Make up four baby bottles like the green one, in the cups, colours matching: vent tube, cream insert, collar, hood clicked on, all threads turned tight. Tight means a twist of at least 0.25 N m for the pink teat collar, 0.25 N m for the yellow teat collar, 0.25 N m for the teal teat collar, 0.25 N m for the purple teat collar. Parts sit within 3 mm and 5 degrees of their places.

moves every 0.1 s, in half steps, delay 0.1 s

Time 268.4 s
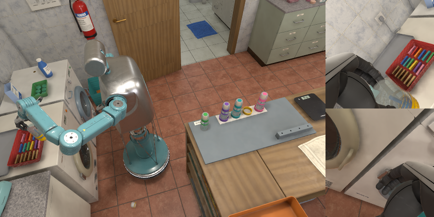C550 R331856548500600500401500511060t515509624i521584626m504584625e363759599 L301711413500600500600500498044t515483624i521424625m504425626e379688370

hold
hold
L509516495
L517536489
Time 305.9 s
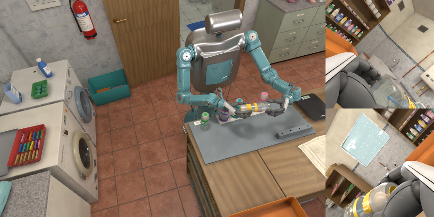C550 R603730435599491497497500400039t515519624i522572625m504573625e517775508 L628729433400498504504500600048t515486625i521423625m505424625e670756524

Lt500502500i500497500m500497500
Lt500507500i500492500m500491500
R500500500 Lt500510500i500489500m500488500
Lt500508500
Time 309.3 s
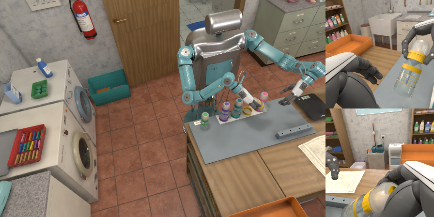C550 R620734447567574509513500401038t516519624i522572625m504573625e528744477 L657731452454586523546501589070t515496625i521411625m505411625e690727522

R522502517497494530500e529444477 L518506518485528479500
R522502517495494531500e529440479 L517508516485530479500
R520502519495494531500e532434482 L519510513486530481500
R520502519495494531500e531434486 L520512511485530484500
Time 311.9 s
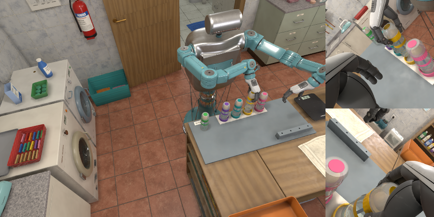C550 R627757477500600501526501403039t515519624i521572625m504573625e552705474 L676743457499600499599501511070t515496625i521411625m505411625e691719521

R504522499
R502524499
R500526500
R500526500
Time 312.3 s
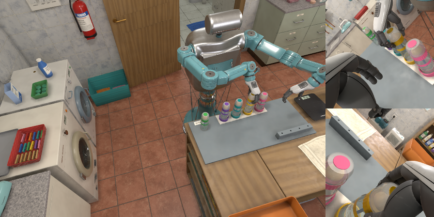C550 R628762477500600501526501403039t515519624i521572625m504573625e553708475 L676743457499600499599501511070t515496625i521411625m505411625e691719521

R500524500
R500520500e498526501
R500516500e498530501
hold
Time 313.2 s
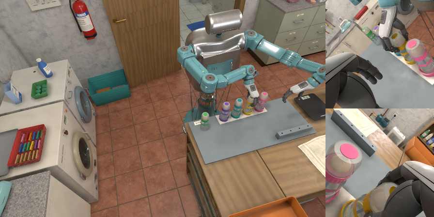C550 R628767477500600501526500403039t515519624i521573625m504573626e553714475 L676743457499600499599501511070t515496625i521411625m505411625e691719521

Rt500499500i500501500m500501500
Rt500499500
Rt500499500i500502500m500502500
Rt500498500i500502500m500502500
Rt500495500i500506500m500506500
Rt500490500i500511500m500510500
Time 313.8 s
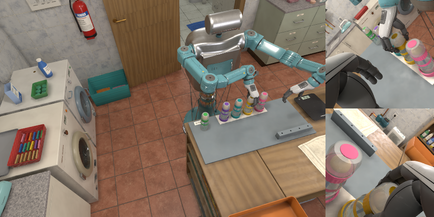C550 R628767477500600501526500403047t515515625i521577626m504577626e553714475 L676743457499600499599501511070t515496625i521411625m505411625e691719521

Rt500491500i500511500m500511500
hold
hold
hold
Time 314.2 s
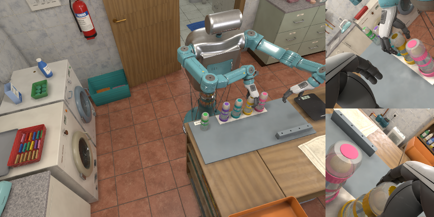C550 R628767477500600501526500403066t515506625i521587626m504587626e553714475 L676743457499600499599501511070t515496625i521411625m505411625e691719521

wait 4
R500498500
R500480500
R500458500
R500434500
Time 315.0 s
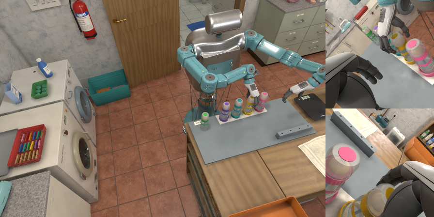C550 R628763477500600501526500403066t515506625i521587626m504588626e553711475 L676743457499600499599501511070t515496625i521411625m505411625e691719521

R498418501e496442499
R492416500e490418501
R483422499500496500500e480414502
R460434499500486500500e450434492
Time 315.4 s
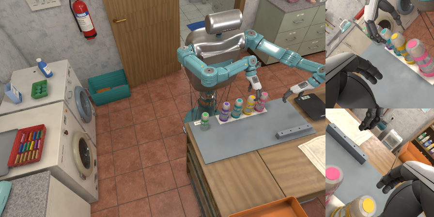C550 R625743477500600500529500404067t515506625i521587626m504588626e550696475 L676743457499600499599501511070t515496625i521411625m505411625e691719521

R435444499500478500500
R413462497500472500500
R403476496500468500500
R397488497501468502500
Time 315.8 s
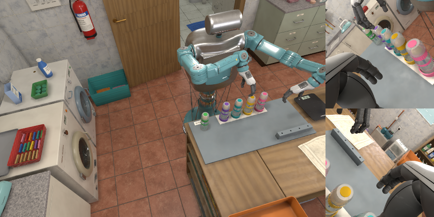C550 R609736477501600500546499411067t515506625i521587626m504588626e529692470 L676743457499600499599501511070t515496625i521411625m505411625e691719520

R395494498501468502500
R395496498502468501500
R395496498502468501500
R394496496501468502500
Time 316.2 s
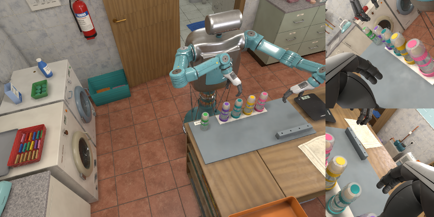C550 R586735476500600500566500425067t515506625i521587626m504588626e500697472 L676743457499600499599501511070t515496625i521411625m505411625e691719521

R399496497501468502500
R405498497501470502500
R416498498500474500500
R437498498500482500500
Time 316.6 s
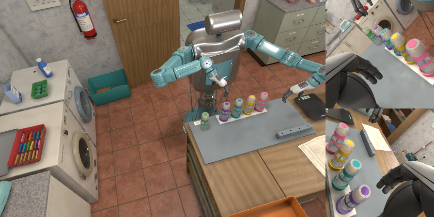C550 R564734475501600500582499442067t515506625i521587626m504588626e475702485 L676743457499600499599501511070t515496625i521411625m505411625e691719520

R458498498501488502500
R479498498501492502500
hold
R499500498
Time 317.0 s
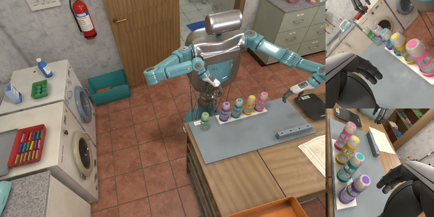C550 R560734475500600500584500446067t515506625i521587626m504588626e469704490 L676743457499600499599501511070t515496625i521411625m505411625e691719521

hold
hold
hold
hold
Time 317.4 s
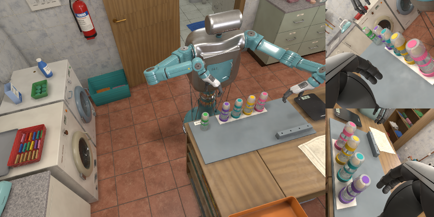C550 R560734475500600500584500446067t515506625i521587626m504588626e469704490 L676743457499600499599501511070t515496625i521411625m505411625e691719520

hold
hold
hold
hold
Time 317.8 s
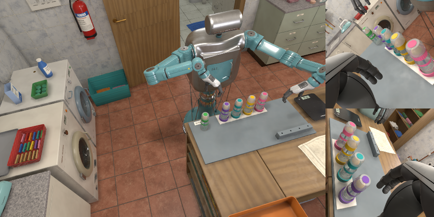C550 R560734475500600500584500446067t515506625i521587626m504588626e469704490 L676743457499600499599501511070t515496625i521411625m505411625e691719520

done
